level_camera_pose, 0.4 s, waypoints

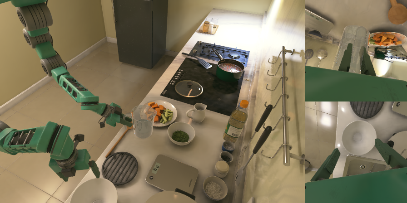R -253 690 367, 7 99 8, 99 -7 8, 104. L -105 791 712, 76 65 6, -8 0 100, 22. Base. Camera 921, 0 67 75, 100 -1 0
R437673342507599508599493508104 L474698428576565506492500600022 B500500500

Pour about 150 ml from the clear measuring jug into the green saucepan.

R437672342 L474690428577564506492500600000
